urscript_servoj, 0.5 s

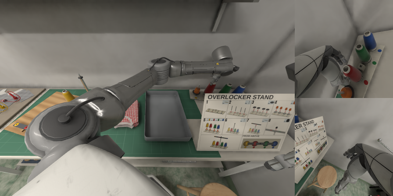R joints 133 59 -93 134 -68 102 -31, 350 -163 321, 0 0 -100, 54 -84 0, 104, tips 9 -10 133, 25 112 135, 7 113 135, -11 113 131. L joints 81 25 -67 62 55 -66 51, 860 45 149, 0 -1 -100, -100 9 0, 52, tips 13 -17 134, 26 -85 135, 7 -85 135, -11 -43 71. Torso joints 650. Base. Camera 120 50 552, 56 45 -70, 62 -78 0
servoj([2.3255, 1.0338, -1.6196, 2.3401, -1.1929, 1.7750, -0.5390]) # right
rq_move(0) # right
set_thumb([0.009, -0.010, 0.133]) # right
set_index([0.025, 0.112, 0.135]) # right
set_middle([0.007, 0.113, 0.135]) # right
set_ring([-0.011, 0.113, 0.131]) # right
servoj([1.4179, 0.4429, -1.1607, 1.0760, 0.9513, -1.1560, 0.8959]) # left
rq_move(127) # left
set_thumb([0.013, -0.017, 0.134]) # left
set_index([0.026, -0.085, 0.135]) # left
set_middle([0.007, -0.085, 0.135]) # left
set_ring([-0.011, -0.043, 0.071]) # left
set_torso([0.650])
set_base([0.000, 0.000, 0.0000])

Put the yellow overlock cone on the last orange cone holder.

servoj([2.3301, 1.0390, -1.6165, 2.3349, -1.1882, 1.7808, -0.5481]) # right
servoj([1.3924, 0.6817, -1.1116, 1.5541, 0.9620, -1.3518, 1.0729]) # left
rq_move(119) # left
set_thumb([0.012, -0.015, 0.134]) # left
set_index([0.026, -0.086, 0.135]) # left
set_middle([0.007, -0.087, 0.135]) # left
set_ring([-0.011, -0.043, 0.070]) # left
set_torso([0.647])
set_base([0.000, 0.000, -0.0003])
